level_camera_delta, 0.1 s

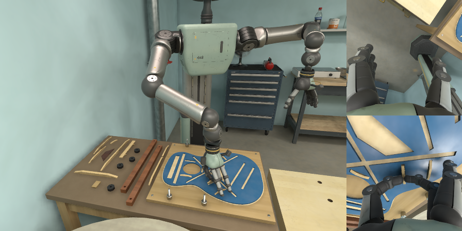R 154 636 703, 2 99 -11, 47 -11 -88, 0, tips 0 -11 129, 23 87 141, 0 7 131, -23 91 138. L 645 394 982, 0 100 1, -98 1 -17, 126, tips 0 76 145, 23 -74 147, 0 -74 147, -23 -74 147. Base. Camera 670, -1 41 91, 100 3 0

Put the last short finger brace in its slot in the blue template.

R500502500500500500501t500503499i500500500m500494497r500500500 L500500500 B500500500
